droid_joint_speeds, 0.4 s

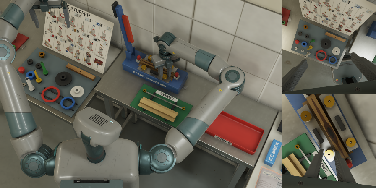R joints 108 48 -103 104 -79 87 -147, 596 -280 903, 0 0 -100, 37 -93 0, 33. L joints 135 20 -125 55 -47 102 -153, 681 231 1193, 0 0 -100, 0 -100 0, 128. Torso joints 570. Base. Camera -488 -181 2447, 53 1 -85, 0 -100 -2

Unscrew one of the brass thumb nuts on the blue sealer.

[0.09, -0.02, -0.14, -0.01, 0.05, -0.08, 2.06, 0.74, 0.00, 0.00, 0.00, 0.01, 0.00, 0.00, 0.00, 0.00, 0.002, 0.000, 0.000, 0.000]
